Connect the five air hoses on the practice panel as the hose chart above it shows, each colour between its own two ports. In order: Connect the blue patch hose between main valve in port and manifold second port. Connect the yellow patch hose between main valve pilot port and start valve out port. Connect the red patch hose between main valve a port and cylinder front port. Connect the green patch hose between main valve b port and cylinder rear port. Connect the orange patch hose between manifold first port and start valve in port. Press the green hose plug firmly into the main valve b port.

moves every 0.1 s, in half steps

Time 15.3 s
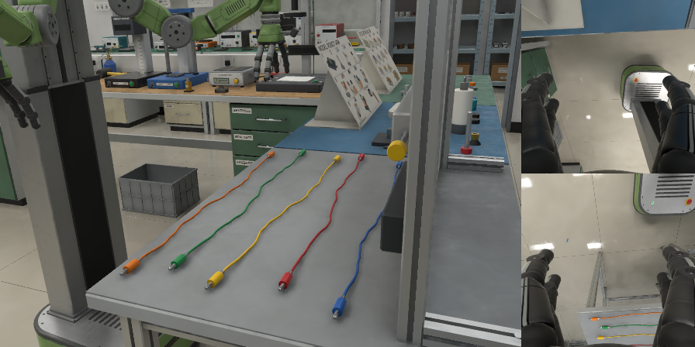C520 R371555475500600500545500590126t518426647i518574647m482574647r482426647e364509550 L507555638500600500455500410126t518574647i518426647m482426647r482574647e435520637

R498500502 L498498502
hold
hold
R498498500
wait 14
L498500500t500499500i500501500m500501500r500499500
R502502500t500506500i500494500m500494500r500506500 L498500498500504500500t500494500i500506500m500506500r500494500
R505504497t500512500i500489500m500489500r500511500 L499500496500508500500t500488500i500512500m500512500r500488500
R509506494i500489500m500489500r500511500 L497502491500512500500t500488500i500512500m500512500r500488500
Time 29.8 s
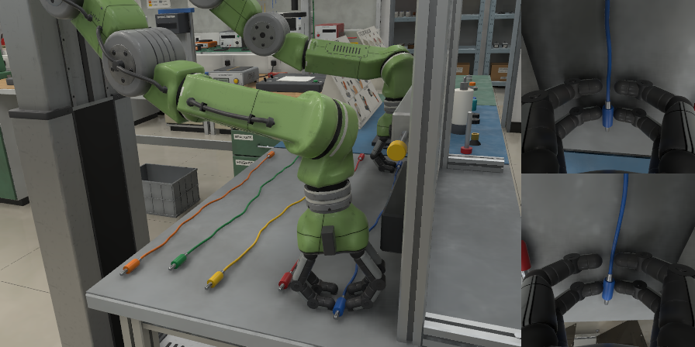C520 R525602393512599497597488478011t518487629i518514631m482514631r482486629e456521437 L579602524506600498408506538011t518513629i518486631m482486631r482514629e504519543

Rt500501502i500495500m500500499r500498502 Li500505500m500501500r500501501
Rt500502502i500495500 Lt500498501i500505500
Ri500495500m500501500 Lt500497501i500505500m500499500
Rt500502502i500495500 Li500505500
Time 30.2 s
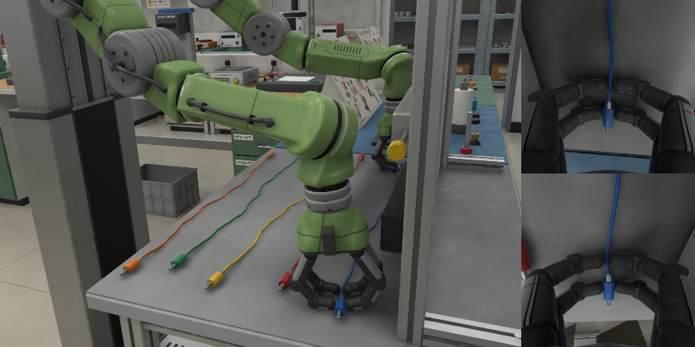C520 R525602393512599496597488478003t518490629i518509631m482514630r482486629e456521437 L580602524506600498408507538004t518511629i518491630m482487631r482514629e504519543

Rt500502502i500495500r500498502 Lt500497501i500505500
Ri500495500 Lt500497501i500505500r500501501
Rt500503501i500494499 Lt500497501i500505500
Rt500501499i500494496m500494497r500503499 Lt500499499i500505497m500506497r500496499
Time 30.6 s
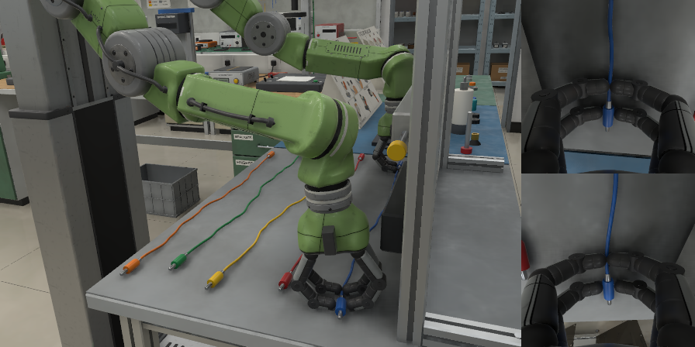C520 R525602393512599497597488478000t518491630i518507631m482515631r482486629e456521437 L580602524506600497408507538000t518509630i518494631m482486631r482515630e504519543

Rt500509494i500483488m500483489r500515492 Lt500491494i500516489m500517490r500484492
R495512503t500515488i500474478m500474481r500524484 L493508503t500484488i500525479m500526481r500475483
R489498504t500517488i500472476m500473479r500526482 L489494504t500482487i500528476m500527478r500474481
R482482507i500473477m500474481r500525483 L482476507i500527477m500527479r500475482
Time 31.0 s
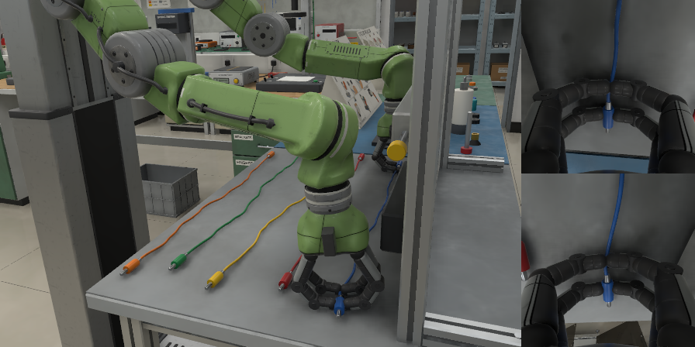C520 R525602393512599497597488478000t518492628i518505629m482511629r482488627e455522438 L579602524506600497408507538000t518507628i518495629m482489629r482512628e503520544

R474464511 L474452511500502498500i500526479m500527480r500475483
R465448514500496500500t500517488 L458440517500506500500
R447448521500488500500r500526483 L437446523500516500500
R438454527500480502500i500473477m500474481 L423460523500528502500i500526478r500474483
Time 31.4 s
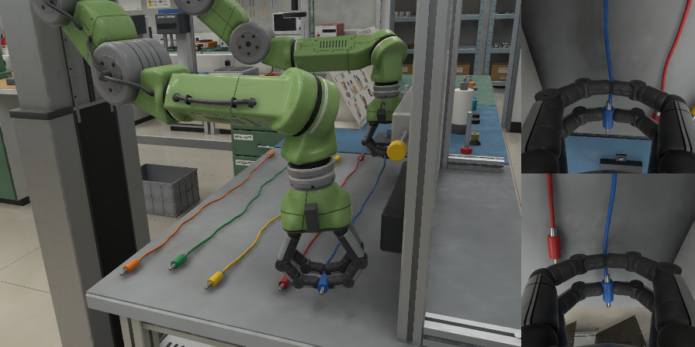C520 R518594396512599497597488481000t518493629i518504629m482511628r482488627e447526443 L572592527507600497410507543000t518507628i518496629m482489629r482512627e492525547

R443468534501472504500 L426478505502536502500
R460476540501466504500t500517487 L440488481502540502500
R480484545501462504500 L453496457501542504500
R495486548501462504500 L461498444501540504500
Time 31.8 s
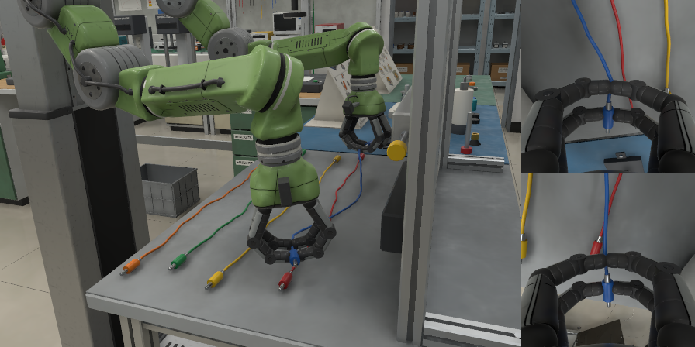C520 R509589403511599499599489500000t518493629i518504630m482511628r482488628e439528448 L560589526505600496422507562000t518507628i518496629m482489629r482512628e481527548

R507484550501462504500 L464498439502540502500
R511484553499464504500 L465498437502540502500
R513484553499464504500 L465498437502540502500
R513484553499464504500 L467498437502540502500
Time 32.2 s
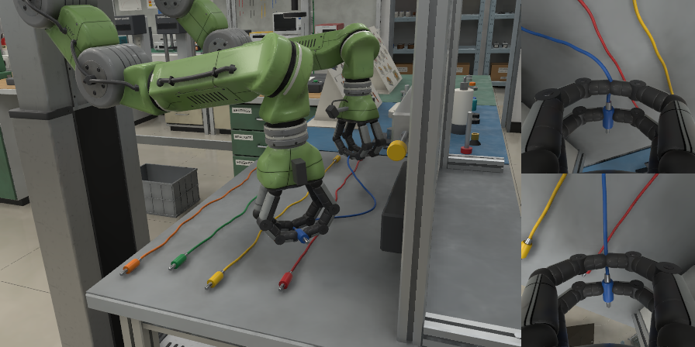C520 R511585414508600501595492529000t518493629i518504630m482511628r482488628e439527451 L552589512502600497446504584000t518507628i518497629m482489629r482512628e479527544

R515484552499464504500t500518487 L468498439500540500500
R515484552499464504500 L469498437500540500500
R517484550499464504500 L469498437500540502500
R515484552499464504500 L469498437500540502500
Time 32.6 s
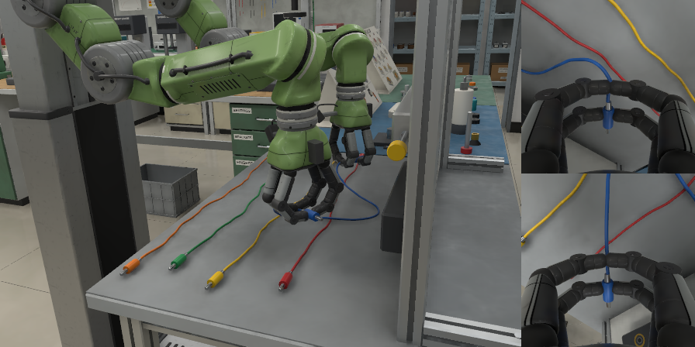C520 R515582425504600502585495552000t518493629i518504630m482511628r482488628e441526454 L545589499501600498472502596000t518507628i518497629m482489629r482512628e479527540

R517484550500464502500r500526482 L468498439500540500500
R518484548500462502500t500518486 L470498440500540500500
R521486542500464502500 L473498438502540500500
R528488536498464502500 L479500439502540500500
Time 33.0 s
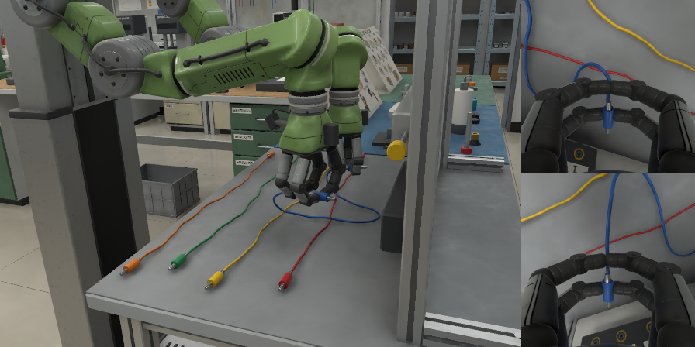C520 R518580433502600502571497571000t518493629i518504630m482511628r482488628e444524456 L540589488500600498496502600000t518507628i518497629m482489629r482512628e479525535

R537494521498464502500 L496502442500540500500
R548498507498464502500 L518504448500540500500
R555504490500468502500 L542508457500534500500
R557508480500474500500 L557510468500528500500
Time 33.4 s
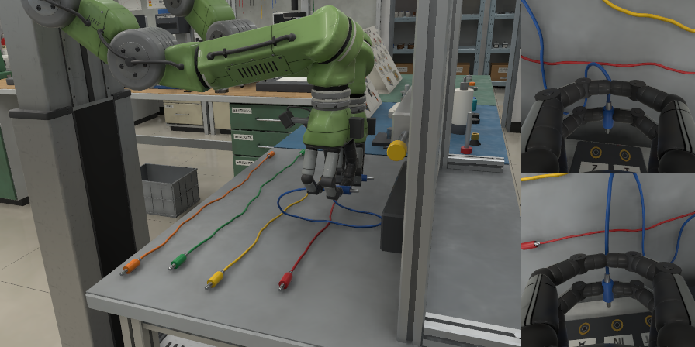C520 R528579436500600501549500587000t518493629i518504630m482511628r482488628e453521455 L542590475500600500527500596000t518507628i518497629m482489629r482512628e485521527

R547508478498480500500m500473481 L555508479500522500500
R533504484498486500500 L543504486500516500500
R516500493498492498500 L523500494498508498500
hold
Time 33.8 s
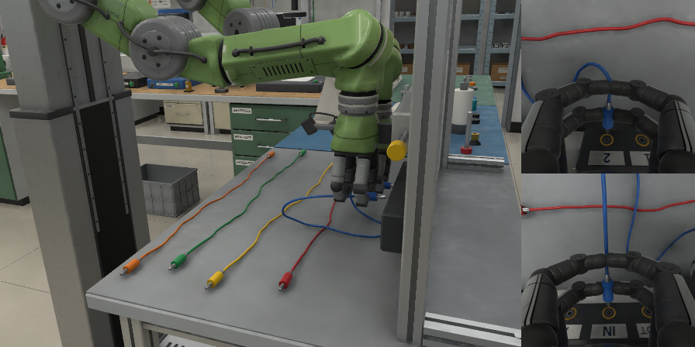C520 R536581432499600500539500592000t518493630i518504630m482511629r482488628e461517452 L552592471499600501538500592000t518507628i518497629m482489629r482512628e494516521

Rr500527482
hold
Ri500472476m500473480
hold
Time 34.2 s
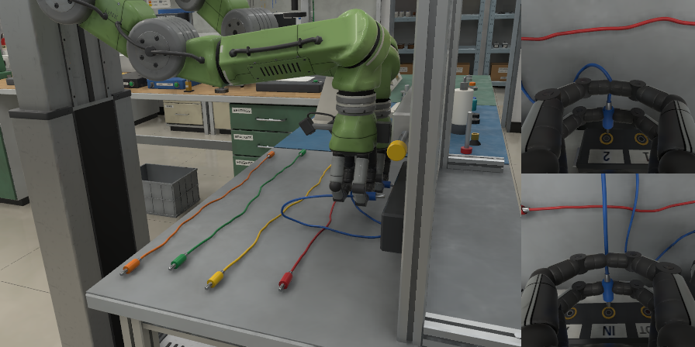C520 R535581432500600500538500592000t518493630i518504630m482511629r482488628e461518452 L551591472500600500538500592000t518506628i518497629m482489629r482512628e494516521

hold
Ri500472475
hold
hold
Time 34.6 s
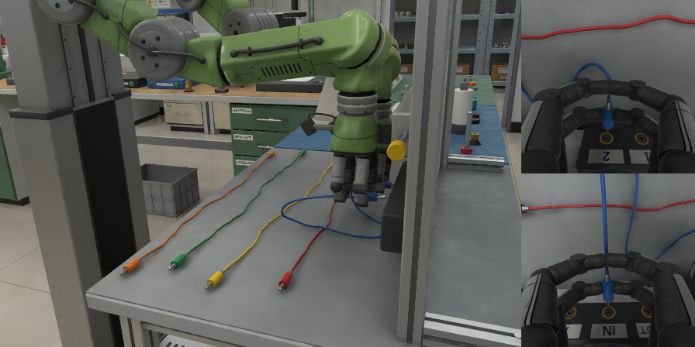C520 R536581432500600500539500592000t518493630i518504630m482511629r482488628e461518452 L552592471500600500538500592000t518506628i518497629m482489629r482512628e494516522

hold
hold
hold
hold
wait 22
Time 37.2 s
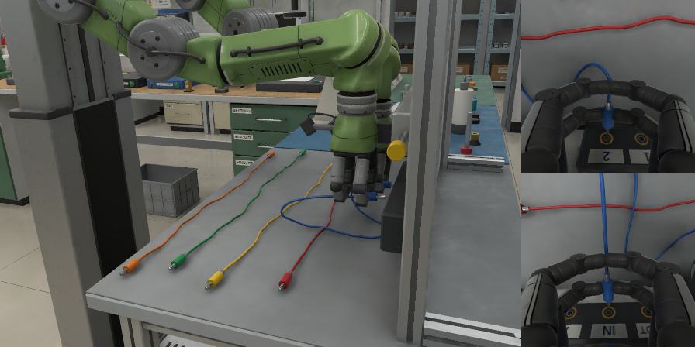C520 R536581432500600500539500592000t518493630i518504630m482511629r482488628e461518452 L552592471500600500538500592000t518506628i518497629m482489629r482512628e494516522

R500496500501500504500 L500500500
R502496500503502507500 L502500498
R504496499503502507500 L504500499
R504498499503502507500 L504500499502500502500
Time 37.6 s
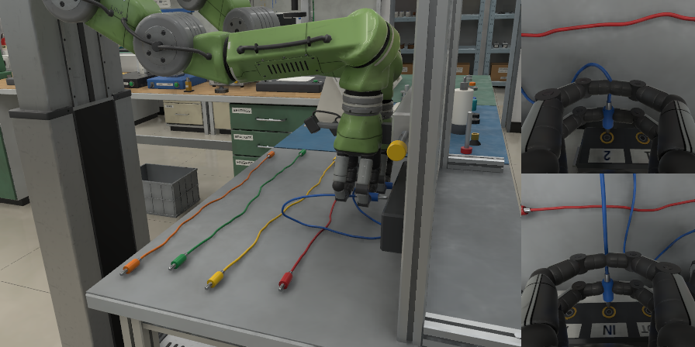C520 R536580432497600501539500592000t518493630i518504630m482511629r482488628e463516452 L552592471500600500538500592000t518506628i518497629m482489629r482512628e494516521

R504496499503502507500 L504500499
R504494501503502507500 L505498497
R504496499 L504500499
R506496499 L507496497
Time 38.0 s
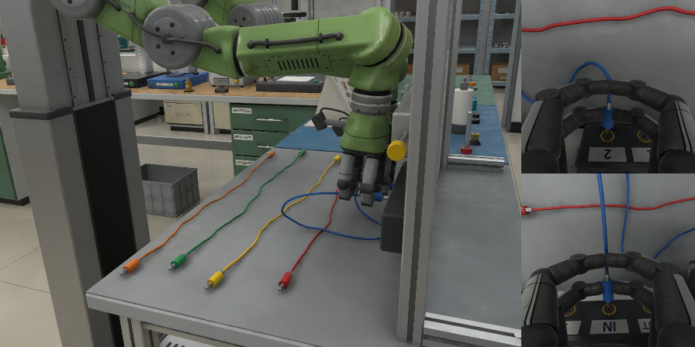C520 R538580432492600503540500591000t518493630i518504630m482511629r482488628e467513450 L554592470499600501538500592000t518506628i518497629m482489629r482512628e496514519

R509498497 L509498497
R509498497 L509498496
R511498496499500496500 L511498496
R513500494497500493500 L513496496
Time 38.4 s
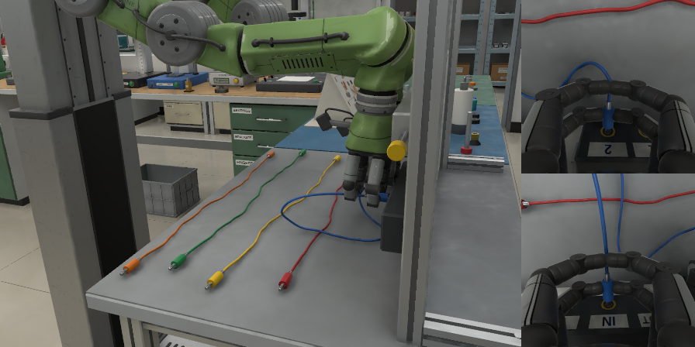C520 R540580431494600503540500591000t518493630i518504630m482511629r482488628e469512450 L556592469499600501538500592000t518506628i518497629m482489629r482512628e499512518

R516498493496500489500 L519496495498500498500
R522496490494500489500 L526494492497500495500
R522498490496500491500 L526496492499500496500
R525496488496498491500r500527481 L528494491499500496500
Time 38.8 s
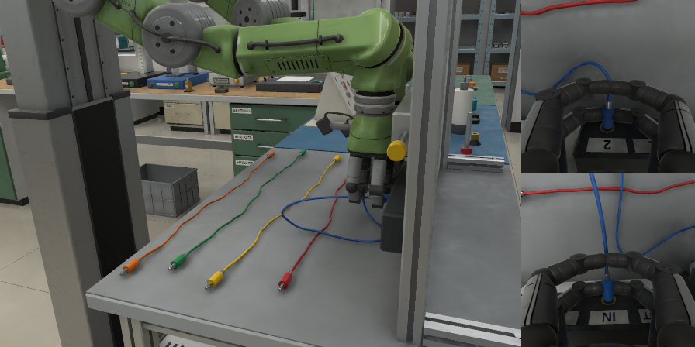C520 R542580430499600500540500591000t518493630i518504630m482511629r482488629e469513450 L558592469501600500538500592000t518506628i518497629m482489629r482512628e501510516

R525494488 L530494491
R525492488498500498500 L525496494
R518492491 L525492494
R516492491 L523490494
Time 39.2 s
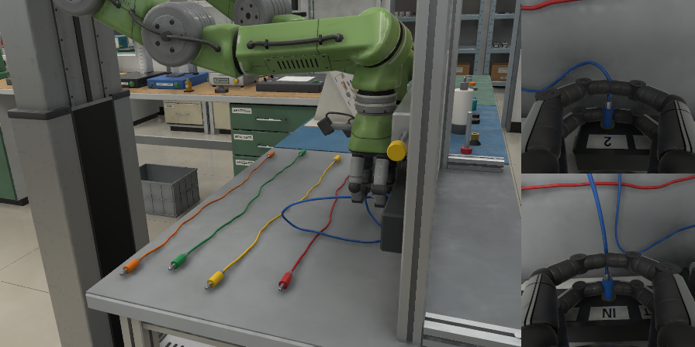C520 R542580429501600500540500592000t518493630i518504630m482511630r482488629e469513450 L559592468501600500538500593000t518506628i518497629m482489629r482512628e502508515

R509494496m500472479 L513494498
R500498502 L500498500
R495500503 L496500501
R493500505 L493502503
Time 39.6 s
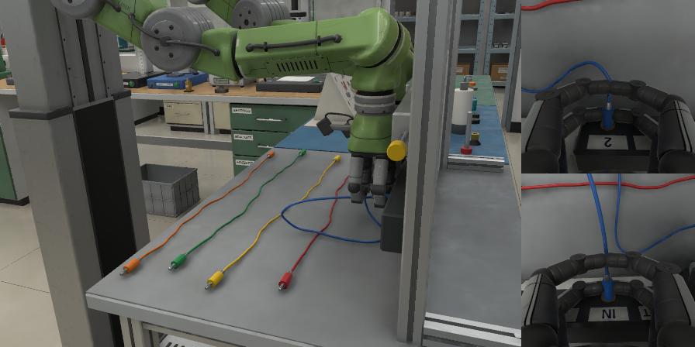C520 R542580429501600499540500592000t518493630i518504630m482511630r482488629e467514450 L558592468502600499538500593000t518506628i518497629m482489629r482512628e500511517

hold
R495500503 L495500503500500500500
hold
hold
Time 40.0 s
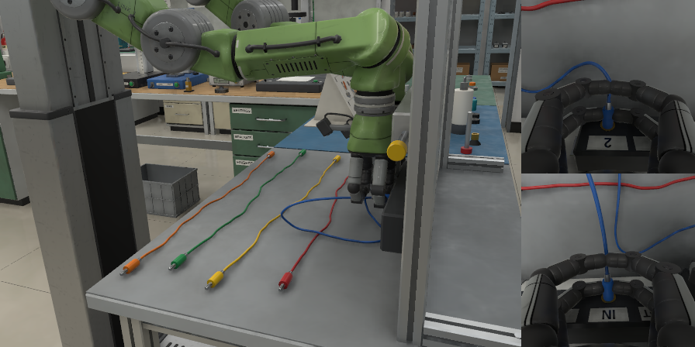C520 R542580430501600499540500592000t518493630i518504630m482511630r482488629e467515451 L558592468502600499538500593000t518506628i518497629m482489629r482512628e499512518

hold
hold
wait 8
R496498501t500517487i500474477m500474480r500526482 L495500503t500485489i500524480m500526481r500476484
R498498502t500508493i500486488m500484489r500516490 L498500502t500493495i500513490m500516490r500485492
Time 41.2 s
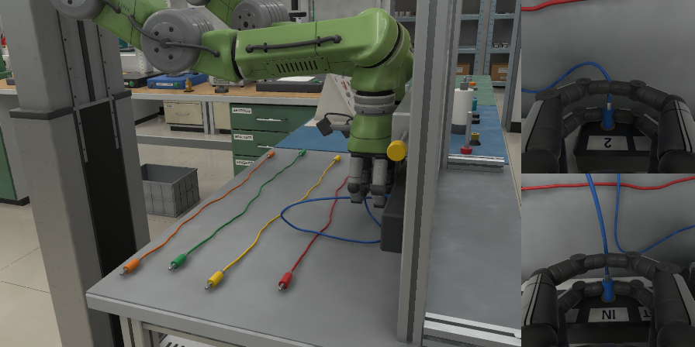C520 R542580430501600499540500592000t518493630i518504630m482511630r482488629e466515451 L558592468502600499538500593000t518506628i518497629m482489629r482512628e499512518

Rt500495500i500505498m500499498r500501499 Lt500506501i500494499m500501498r500499500
Rt500489501i500515500m500508501r500493501 Lt500512503i500485501m500492501r500507503
Rt500489501i500516500m500509501r500493501 Lt500514504i500483501m500491501r500507503
Rt500491501m500508501r500493501 Lt500510502i500484502m500492502r500508503
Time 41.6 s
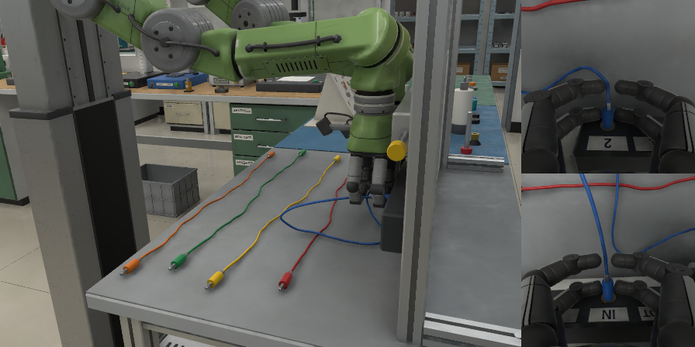C520 R542580430501600499540500592015t518484630i518514630m482516630r482483630e467514451 L558592469502600500538500593015t518517631i518486630m482484630r482516630e499512518

Rt500497500i500505501m500504500r500497501 Lt500503500i500492501m500496501r500504501
R498496502m500501500 L498494502t500499499i500499500m500499500r500501500
R487486506500504500500t500501500m500499500r500501500 L489484506500498498500i500502500m500501500r500499500
R474474511500508500500i500499500 L475474512500496498500
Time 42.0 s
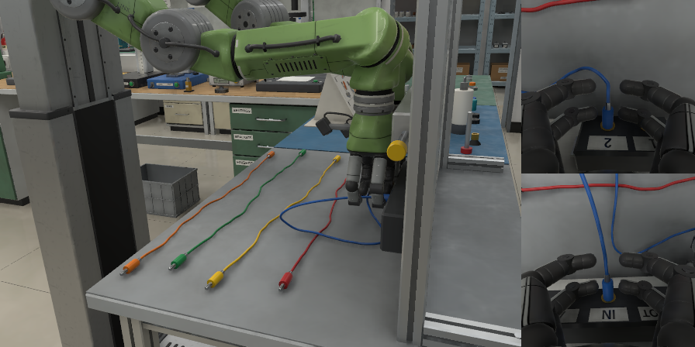C520 R542580430501600499541500591023t518480630i518520631m482520631r482480631e466515451 L558591469502600500537500593024t518519630i518479630m482480631r482520631e498512518

R456464520500514500500 L454466518500490500500
R440462528500520500500 L437462523500484500500i500501500
R427470533500530500500 L421468532500474500500
R421480532500538502500 L416478540500466502500
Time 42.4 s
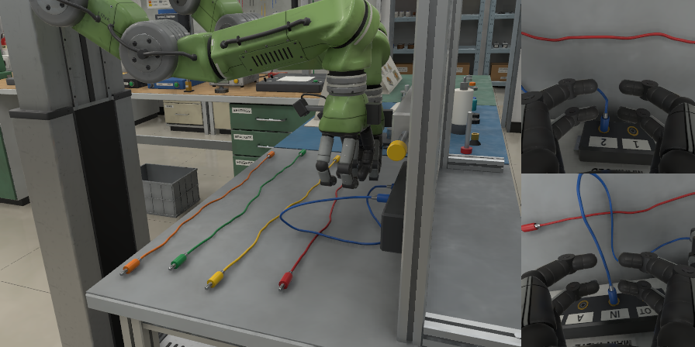C520 R531573435502600499554500584022t518481630i518519631m482519631r482481631e455519454 L546585473503600499527500596022t518519630i518481630m482481631r482519631e487520526

R425492521500542502500 L432488551502460502500
R434498506502542502500 L457492559502460502500
R443506492502540502500e455506504 L482498568502460502500e482512523
R447510480502542502500 L497500573500460502500
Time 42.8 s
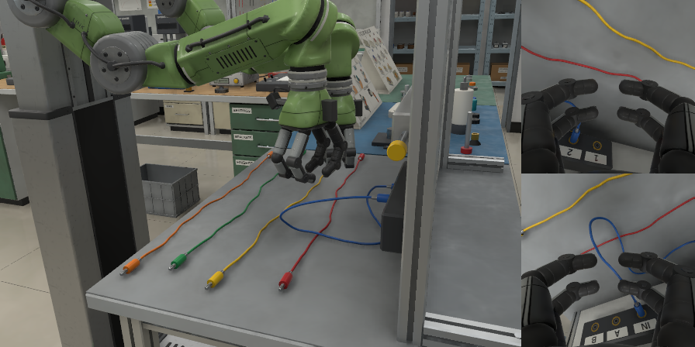C520 R518572437502600499573500568022t518481630i518519631m482519631r482481631e443523457 L536583483502600500503500600022t518519630i518481630m482481631r482519631e477525535

R450512471500542502500 L506500576500460502500
R451514469500542502500 L506502578500460502500
R451512467500540502500 L506500576502460500500
R452514465500540500500 L506500576502460500500
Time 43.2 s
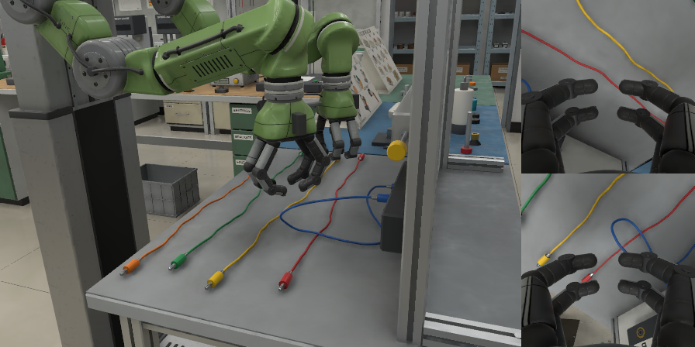C520 R507575430500600499591500541022t518481630i518519631m482519631r482481631e435525457 L538583500501600500472501596022t518519630i518481630m482481631r482519631e473527543

R452514465500540500500 L508500577502460500500
R453514465500540500500 L508500577502460500500
R453514465500540502500 L508502577502460500500
R454512463500540500500 L510500577500462500500
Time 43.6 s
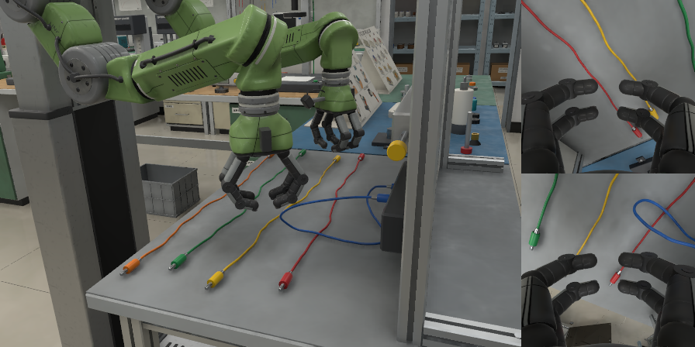C520 R499577424500600500599500517022t518481630i518519631m482519631r482481631e429527458 L540583513501600500449500586022t518519630i518481630m482481631r482519631e470528548

R452512463500542500500 L510500577500462500500
R452512463500542500500 L508500577500462500500
R454512461498540502500 L510500577502460500500
R454514463500540502500 L511500575502460500500
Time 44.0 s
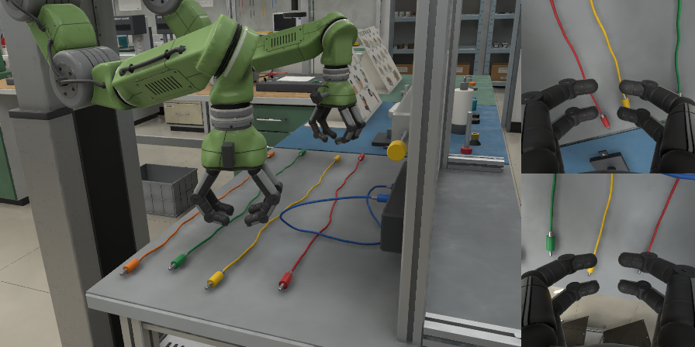C520 R488580415500600500599500484022t518481630i518519631m482519631r482481631e425529458 L542583531500600500425500566022t518519630i518481630m482481631r482519631e468529552

R456512464500538500500 L511500571500464500500
R459512466500534500500 L509500565500468500500
R468510474498526500500 L507498552502474500500
R477504482498518500500 L504498535502482500500
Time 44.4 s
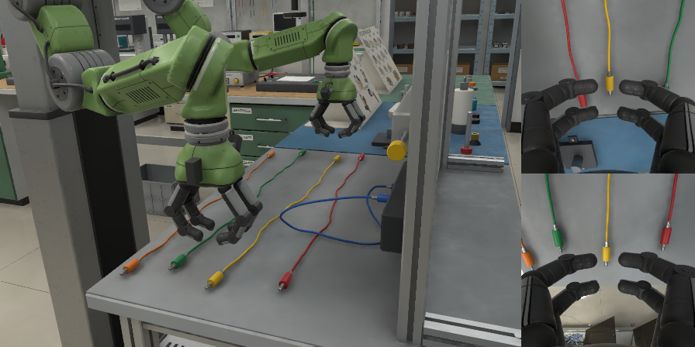C520 R480583408500600500592500461022t518481630i518519631m482519631r482481631e422530459 L545583544500600500412500547022t518519630i518481630m482481631r482519631e469529554

R487502492500510502500 L503500519
hold
hold
L498498500
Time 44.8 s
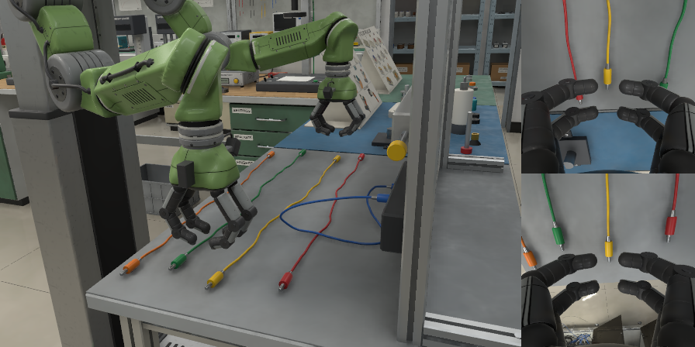C520 R479583407500600500590500457022t518481630i518519631m482519631r482481631e422530459 L545584547500600500410500544022t518519630i518481630m482481631r482519631e469529554

R500500502 L496500499500498500500
R501512508 L495512493
R505530515 L492530486
R510552524498498498500 L490552478
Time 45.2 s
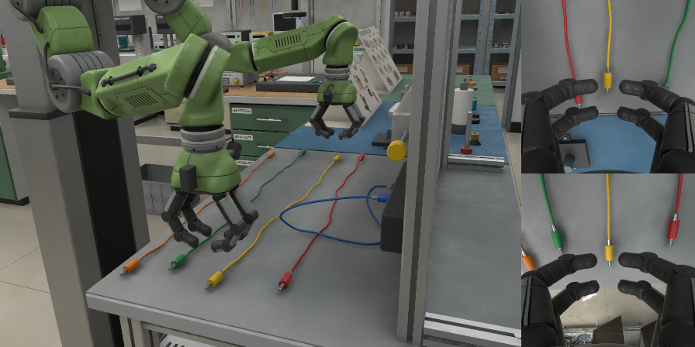C520 R479586409499600500590501457022t518481630i518519631m482519631r482481631e422531459 L545586545500600500410500543022t518519630i518481630m482481631r482519631e469530554

R513564529 L489564474500498498500
R510562524 L490562478
R506552513500500498500 L494552487
R501542504 L497540495
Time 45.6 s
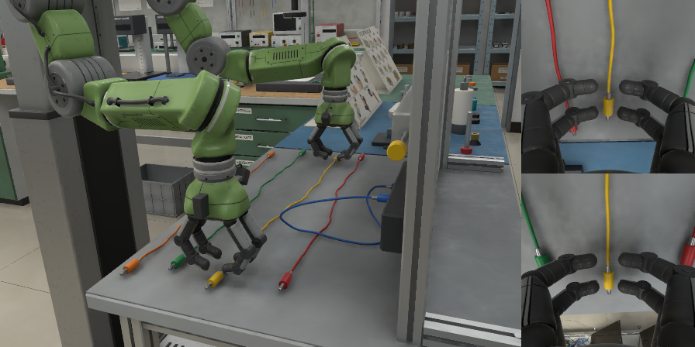C520 R482597413500600500591500458022t518481630i518519631m482519631r482481631e421533461 L543597541500600501409499542022t518519630i518481630m482481631r482519631e467532553

R500530502 L498530500
R498516502 L498516502
hold
hold
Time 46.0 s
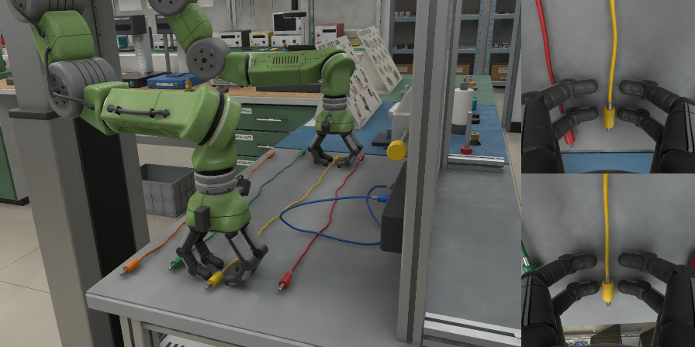C520 R482602413501600500591499458021t518481630i518519630m482519630r482482630e421533460 L543602541501600500409500542021t518518630i518481630m482481630r482518630e467533553

hold
R498506502t500504501i500495501m500495501r500504501 L498506502t500496500i500504500m500505500r500495500
R498508502
Rm500495500 L496508501t500496501i500504501
Rt500503500i500495500m500495500r500505500 Lt500497501i500504501m500504501r500496501
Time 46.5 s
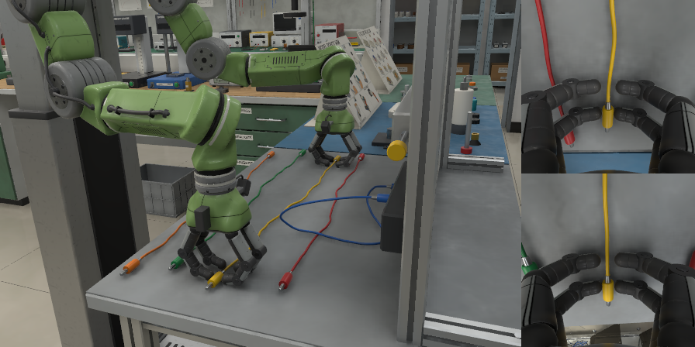C520 R482602413501600499591499458013t518485630i518514630m482514630r482485630e421533460 L543602541501600500409501542014t518515630i518485630m482485630r482514630e467533553

Ri500495500m500495500 Li500504501m500504501r500496501
R498510502t500503500i500495500m500500501r500500501 L498508500t500498501i500504501m500499501r500501501
Rt500503501i500496501 Lt500497500i500505500m500499500
Rt500503501i500496501 Lt500497500i500505500
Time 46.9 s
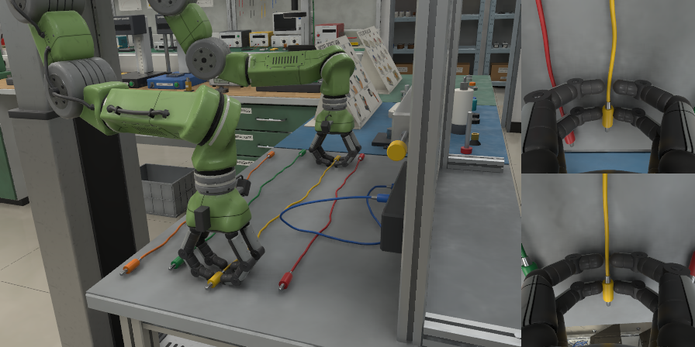C520 R482602413501600499591499458006t518488630i518510630m482513630r482486630e421533460 L543602541501600500409501542008t518512630i518489630m482486630r482514630e467533553

Rt500503501i500496501 Lt500497500
Rt500503501i500495501 Lt500497501i500504501
Rt500504500i500495500m500501500 Lt500497501i500504501
Rt500504500i500495500 Lt500497501
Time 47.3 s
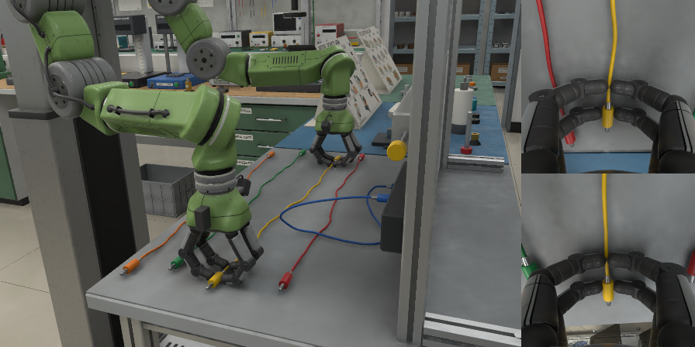C520 R482602413501600499591499458000t518491631i518507631m482513631r482486630e421533460 L543602541501600500409501542001t518509630i518492630m482486630r482514630e467533553

Rt500502498i500495497m500494497r500505498 L496510501t500497500i500505500
R496508501t500509493i500484489m500483490r500517490 L496508501t500498498i500505497m500505498r500495498
R495494503500496502500t500516487i500475479m500474481r500526481 L494496501502506502500t500491494i500516490m500516491r500484491
R497472504500488502500t500518487i500473477m500473479r500527480 L494480501502512500500t500484488i500525480m500525482r500475482
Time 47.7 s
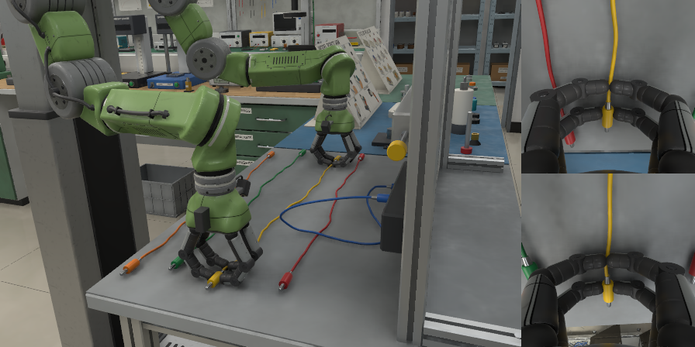C520 R482602413501600500591499458000t518492629i518505629m482511629r482488629e421534461 L543602541500600500410500544000t518508630i518494630m482487630r482513629e467533553

R503450507500480502500m500473480 L496458499500520500500t500482486i500527477m500527479r500473479
R507440516500474502500i500474478r500526482 L497444495500526500500i500526478m500526481r500474481
R521450528500466502500 L498444487500532500500i500525479
R536466539502460502500i500474479 L502450480500536500500m500526482
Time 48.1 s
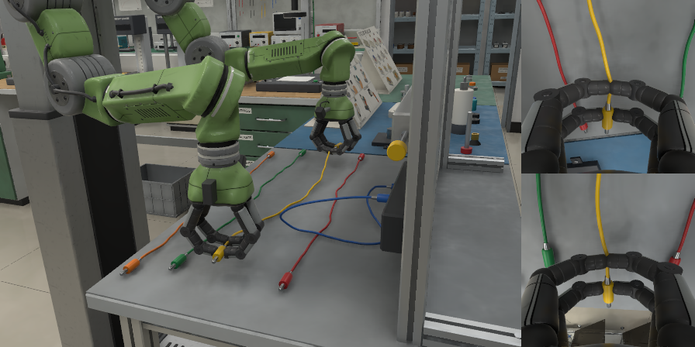C520 R484592416500600499597500475000t518494628i518504629m482511629r482488628e421532461 L543593539501600500419500559000t518506629i518496629m482489628r482511628e466531553

R545478543502460502500 L507460473500538500500
R547482545502460502500 L510466469500538500500r500474482
R547482545502460502500r500527482 L510470467500538502500
R545482545500458502500 L508470469500536502500
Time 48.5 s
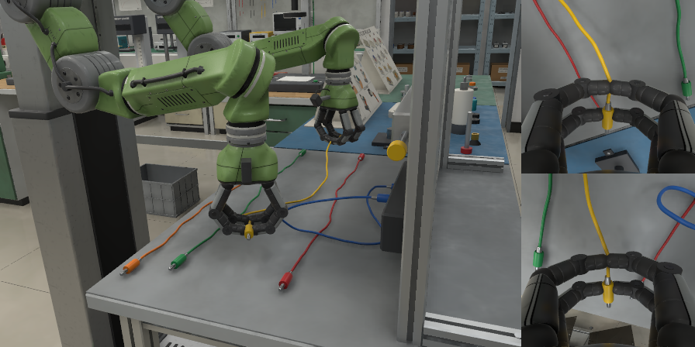C520 R494588425498600499600502504000t518494629i518504629m482511629r482488628e426531459 L544585533500600500438500578000t518506629i518496629m482489628r482511628e469529552

R543482544500458502500 L508468469500538500500
R545482545500460502500 L507468471500538500500
R545482545500460502500 L510468469500538500500
R545484545502460502500 L510470469500536500500
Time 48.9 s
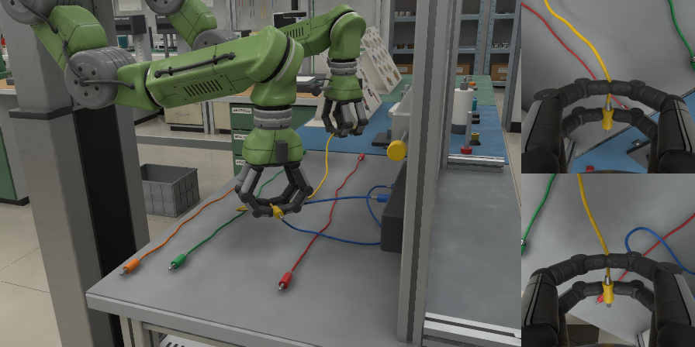C520 R503585434496600498595505532000t518494629i518504629m482511629r482488628e432529459 L547579527500600500460500592000t518506629i518496629m482489628r482511628e473527550

R547482543500458500500 L510470469500538500500
R547482541500460500500r500527481 L510470469500538500500
R545482541500460502500 L512470470500538500500
R545482541500460502500 L514472470500538500500
